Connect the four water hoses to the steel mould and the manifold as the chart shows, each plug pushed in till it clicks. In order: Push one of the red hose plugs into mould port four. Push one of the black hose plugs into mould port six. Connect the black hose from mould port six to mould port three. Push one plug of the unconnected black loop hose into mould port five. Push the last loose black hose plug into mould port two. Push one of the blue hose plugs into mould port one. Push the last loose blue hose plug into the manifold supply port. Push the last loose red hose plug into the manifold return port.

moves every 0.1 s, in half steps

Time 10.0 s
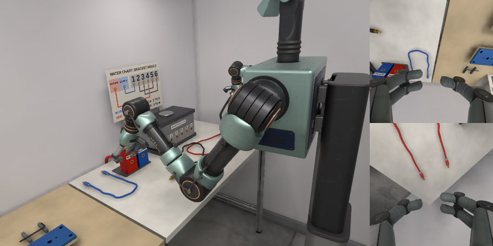C521 R577614617510594531474472592030t500476630i512523630m488523630e638578559 L438618463465590525445502416030t500524630i512477630m488477630e508620417

R502462496e497466499 L502464496e502462499
R502474496e498472497 L501474494e505468497
R502488496
L501498497
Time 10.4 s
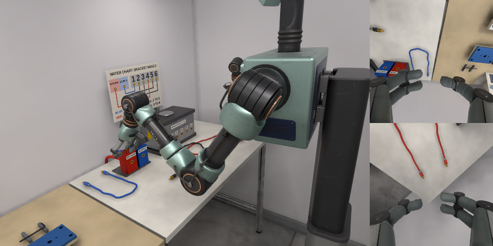C521 R577610617510594531474472593030t500476630i512523630m488523630e638571559 L439614462465590525445502416030t500524630i512477630m488477630e509614416

hold
hold
hold
hold
B499495507
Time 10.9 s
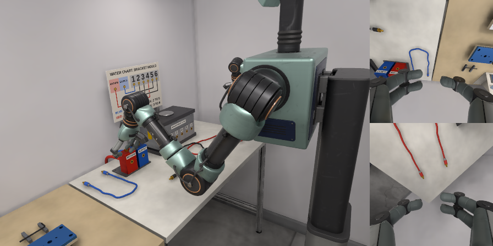C521 R577610617510594531474472593030t500476630i512523630m488523630e638572559 L439614462465590525445502416030t500524630i512477630m488477630e509614416

B498487520
B497476536
B497467550
B496459561
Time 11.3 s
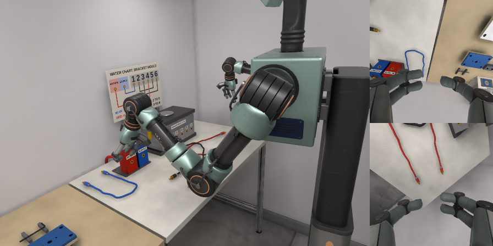C521 R564609621507594532465472589030t500476630i512523630m488523630e631571570 L441614453463590522454502411030t500524630i512477630m488477630e517614415

B496455567
B496453571
B496453572
B496456567
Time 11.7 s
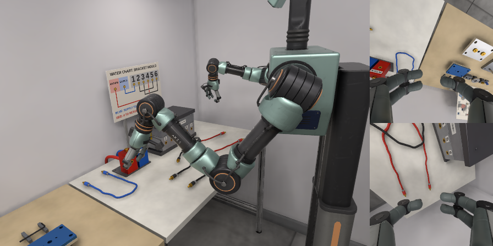C521 R537610629500595533447472580030t500476630i512523630m488523630e612572591 L452613440459590513473502404030t500524630i512477630m488477630e532614417

R501496494 B497462557
B497469548
B498479533
B499489518
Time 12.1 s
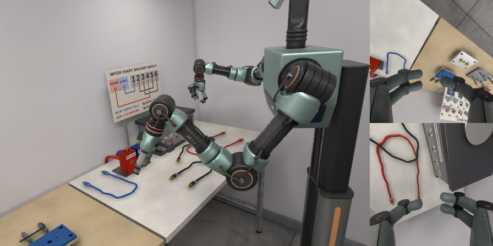C521 R517610631496595532436473572030t500476630i512523630m488523630e597572604 L460613431457590507487502401030t500524630i512477630m488477630e543614419

hold
hold
hold
hold
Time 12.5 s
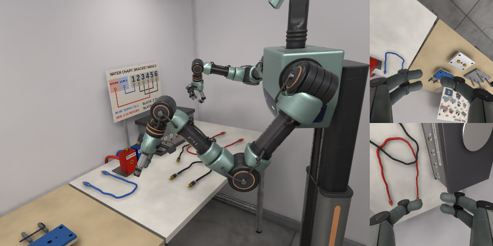C521 R515609629495594533436472571030t500476630i512523630m488523630e596572604 L460614429457590507488502401030t500524630i512477630m488477630e544614419

hold
hold
hold
hold
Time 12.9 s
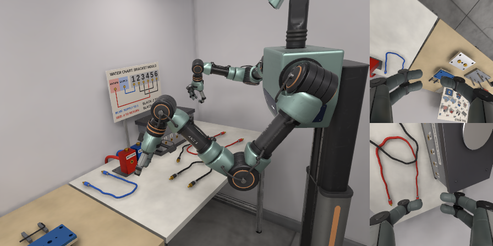C521 R516610630495595532436472572030t500476630i512523630m488523630e596572605 L460613430457590507488502401030t500524630i512477630m488477630e544614420

hold
R505500497
R510514505499500498500
R517532515498500497500
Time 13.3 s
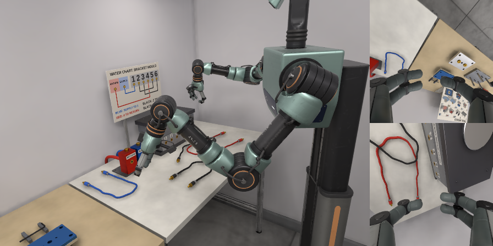C521 R516611630496595532436473572030t500476630i512523630m488523630e597571605 L460614430457590507488502401030t500524630i512477630m488477630e544614420

R528554525497500492500
R537570531497502492500
R545578533498502489500
R549574535498502489500
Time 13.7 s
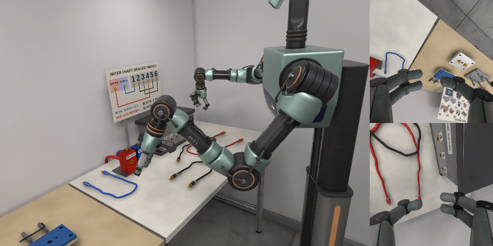C521 R523625637502595530435478573030t500476630i512523630m488523630e600571605 L460614430457590507488502401030t500524630i512477630m488477630e544614420

R553576535498502489500
R558570534499500491500
R563568535501500490500
R566564536501502490500
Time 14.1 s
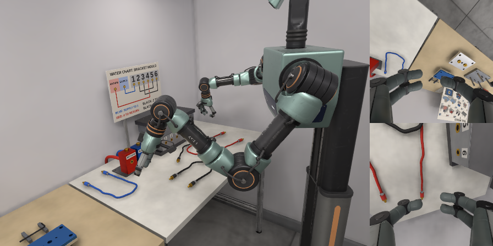C521 R535642645510595529434485573030t500476630i512523630m488523630e604572604 L460614430457590507488502401030t500524630i512477630m488477630e544614420

R567560533502502492500
R571560535502502492500
R568562532502500492500
R560564526502500492500
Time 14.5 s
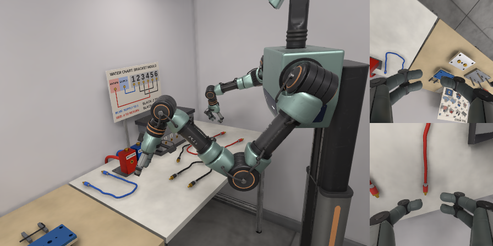C521 R549656653516594529434488574030t500476630i512523630m488523630e608574603 L460614430457590507488502401030t500524630i512477630m488477630e544614419

R539554516
R518542505
R504522500502500499500
R503508498
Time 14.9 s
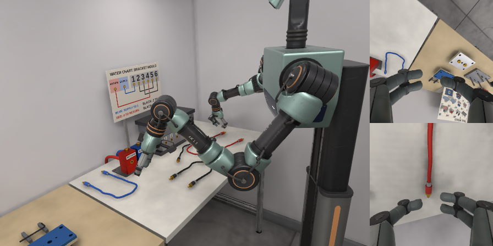C521 R554665655519594530434490574030t500476630i512523630m488523630e608582600 L460614430457590507488502401030t500524630i512477630m488477630e544614419

hold
hold
hold
hold
hold
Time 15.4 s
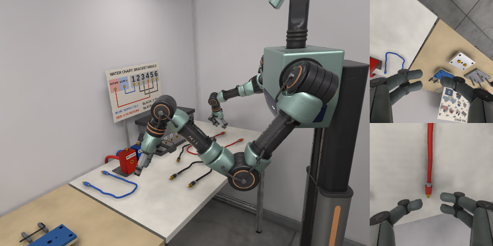C521 R554666656519593530434490574030t500476630i512523630m488523630e608583600 L460613430457590507488502401030t500524630i512477630m488477630e544614420

R500496496
hold
hold
hold
R504506500
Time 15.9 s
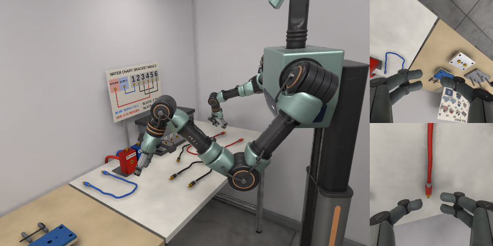C521 R554666655519593530434490574030t500476630i512523630m488523630e608583600 L460614430457590507488502401030t500524630i512477630m488477630e544614420

R508516502
R510528505
R512538507
R509544503
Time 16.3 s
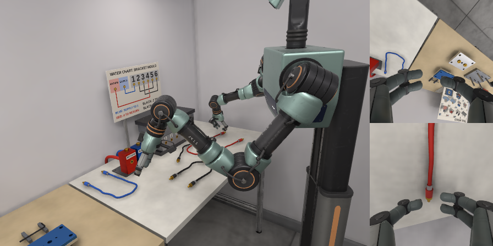C521 R556672657519593530434490574030t500476630i512523630m488523630e606588597 L460614430457590507488502401030t500524630i512477630m488477630e544614420

R506544501t500503500i500497500m500497500
R504536500t500501499i500498500m500498500
R503524498t500505497i500495498m500495498
Rt500500499i500499500m500499500
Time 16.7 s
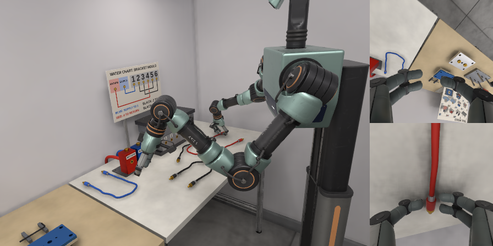C521 R556680657519593530434490574025t500478629i512520630m488520630e602594593 L460614430457590507488502401030t500524630i512477630m488477630e544614420

R501500497t500504498i500496498m500496498
Rt500500502i500501501m500501501
Rt500502500i500498500m500498500
Rt500501501i500498501m500498501
Rt500504501i500496501m500496501
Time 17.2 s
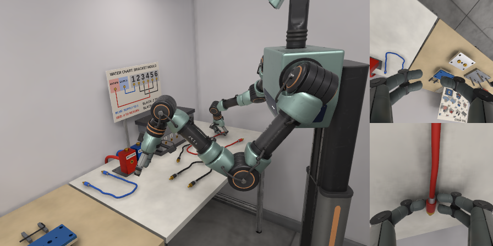C521 R556681657519593530434490574019t500481629i512517630m488517630e602594593 L460614430457590507488502401030t500524630i512477630m488477630e544614420

Rt500504501i500496501m500496501
Rt500504500i500495500m500495500
Rt500503500i500495500m500495500
Rt500498500i500500499m500498500
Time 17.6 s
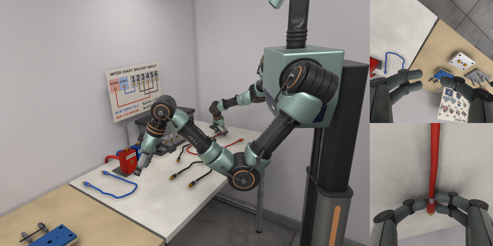C521 R556680657519593530434490574013t500484630i512514631m488514631e602594593 L460614430457590507488502401030t500524630i512477630m488477630e544614420

R503498498t500504497i500496498m500496498
Rt500510493i500492495m500492495
Rt500514491i500489494m500489493
Rt500515491i500488494m500488493
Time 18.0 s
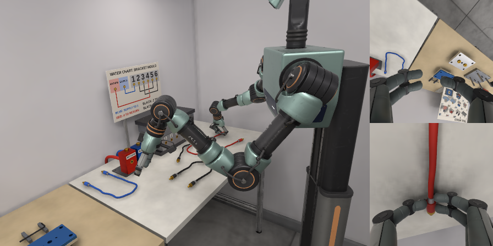C521 R556681657519593530434490574012t500484629i512512630m488514631e602594593 L460614430457590507488502401030t500524630i512477630m488477630e544614420

Rm500487493
hold
hold
R501480497
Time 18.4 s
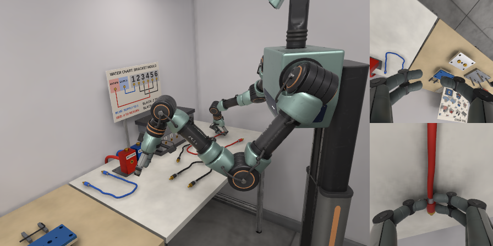C521 R556680657519593530434490574011t500484630i512511630m488513631e602594593 L460614430457590507488502401030t500524630i512477630m488477630e544614420

R502458499
R503434501
R503420498
R502428496
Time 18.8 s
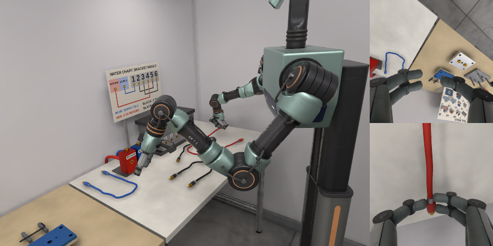C521 R556667657519593531433489574011t500484630i512511630m488513631e608584599 L460613430457590507488502401030t500524630i512477630m488477630e544614420

R502446496
R502470496
hold
hold
